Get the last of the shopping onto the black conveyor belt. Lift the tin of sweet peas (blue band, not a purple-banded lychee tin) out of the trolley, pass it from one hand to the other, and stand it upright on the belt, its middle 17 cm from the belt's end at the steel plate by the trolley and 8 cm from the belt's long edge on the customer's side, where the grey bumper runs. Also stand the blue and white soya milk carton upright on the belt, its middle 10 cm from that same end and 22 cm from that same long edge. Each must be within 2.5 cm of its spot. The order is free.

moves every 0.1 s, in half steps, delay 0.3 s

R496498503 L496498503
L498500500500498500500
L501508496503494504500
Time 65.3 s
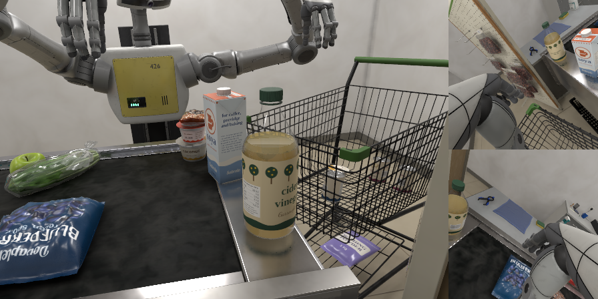C522 R442505392500600500517500401103t509490633i525612635m507613635r489613631e358484439 L562510474500600500483500599104t509510633i525388635m507387635r489387631e575519562

L506522487506486509500
L510542476506474513500
L517562469509464519500e501502494
L524580463512454522500e502504489
L530600464514444524500e501498492
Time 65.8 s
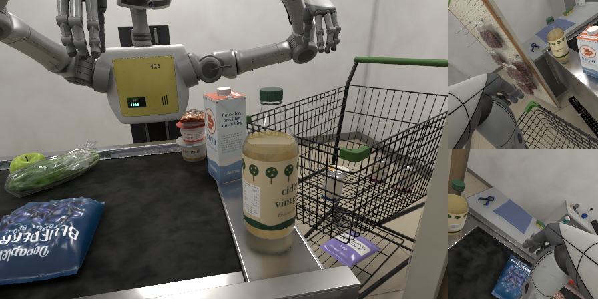C522 R442505392500600500517500401103t509490633i525612635m507613635r489613631e358484439 L563514472495600503475496597104t509510633i525388635m507387635r489387631e575518562

L539620469516436521500e499494496
L547638477518428519500e500498498
R498498502 L553652490517422517500e501500492
L558664508518418511500e501504496
L562670529517416505500e500500500
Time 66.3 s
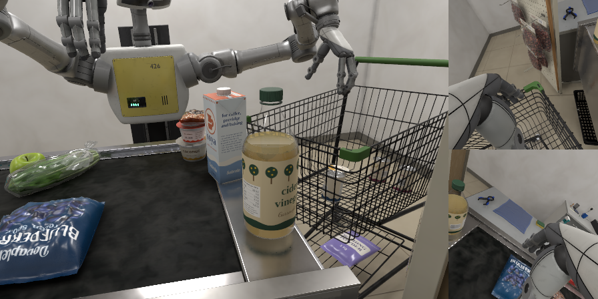C522 R442505392500600500517500401103t509490633i525612635m507613635r489613631e358484439 L571541463471595508435474572104t509510633i525388635m507387635r489387631e575518561

L566670551516416499500e500498498
L568664573517418493500e500498500
L566654594516422487500e500502502
L560638609515430483500e500506502
L555618614513436481500e500506502
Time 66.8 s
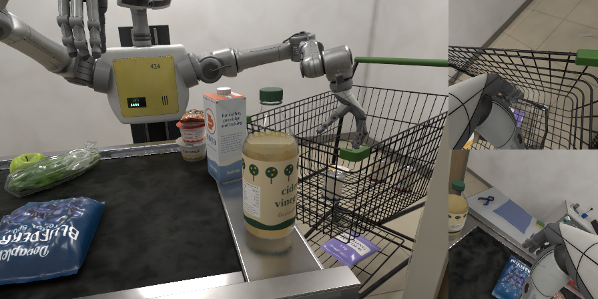C522 R442505392500600500517500401103t509490633i525612635m507613635r489613631e358484439 L587585468461592497408461503104t509510633i525388635m507387635r489387631e575518561

L549598615511444480500e501508504
L540578609511454480500e501508506
L532560598509462482500e501510506
L522542577507472484500e501508504
L514526556506482489500
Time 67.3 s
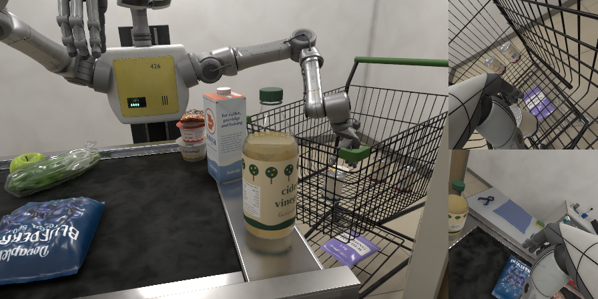C522 R442505392500600500517500401103t509490633i525612635m507613635r489613631e358484439 L603619496479597490419477445104t509510633i525388635m507387635r489387631e575517562

L508512531503490493500
hold
hold
hold
hold
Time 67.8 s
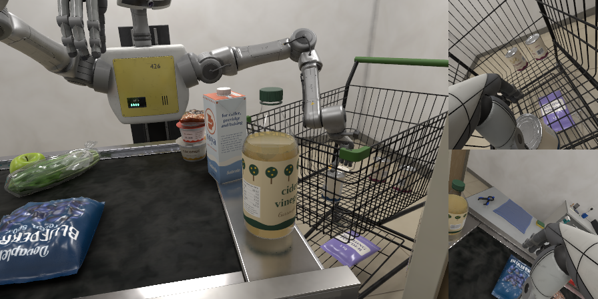C522 R442505392500600500517500401103t509490633i525612635m507613635r489613631e358484439 L609628511490599492430487430104t509510633i525388635m507387635r489387631e575517563

hold
L496494503
hold
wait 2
L491506518t500498501i500502501m500502500r500502500
L485518529500498500500t500497501i500504501m500501500r500505500
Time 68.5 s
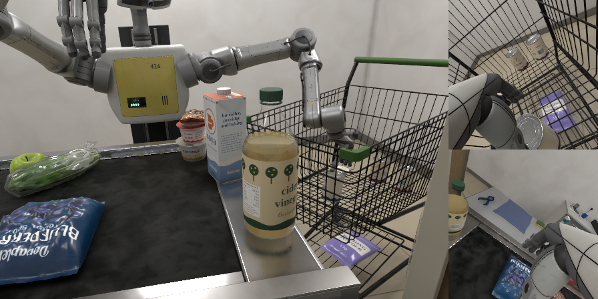C522 R442505392500600500517500401103t509490633i525612635m507613635r489613631e358484439 L609628512490599492430487430104t509510633i525388635m507387635r489387631e575516563

L486538523t500488503i500507502m500504501
L489554508t500498500i500498499m500501500r500501500
L492556499t500498500i500498499m500504500r500502500
L493544497t501498498i500500498m500507499r500506500
L494522499t501493499i500504498m500510499r500509500
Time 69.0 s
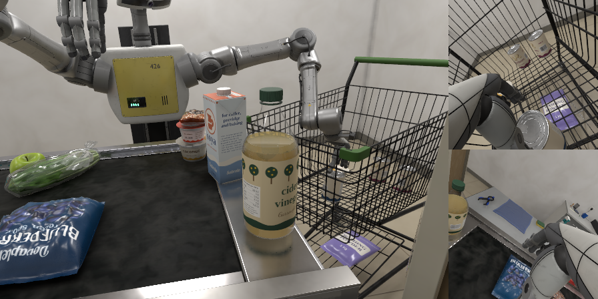C522 R442505392500600500517500401103t509490633i525612635m507613635r489613631e358484439 L607633515490599492430487429097t509506634i525395637m507389636r489391631e575518564

L496504501t501496499i500504498m500505500r500505500
Lt500497500i500501499m500505500r500505500
Lt501496500i500503500m500505500r500505500
Lt501494500i500506500m500505500r500505500
Lt501495500m500505500r500505500
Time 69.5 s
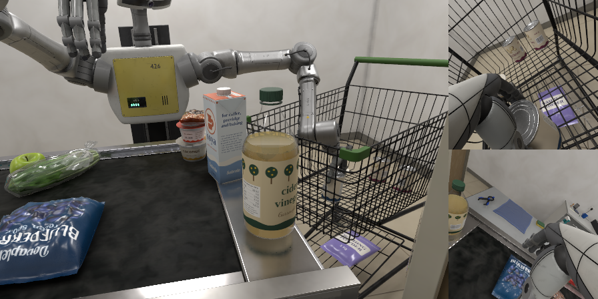C522 R442505392500600500517500401103t509490633i525612635m507613635r489613631e358484439 L605642515490599492431487429082t511498634i524399635m506399635r489399631e576530565

Lt500500501i500505500m500505500r500505500
Lt500502500i500506500m500505500r500505500
Lm500500501r500505500
Lt500498500i500502500m500501500r500504500
Lt501481500i500510500m500505500
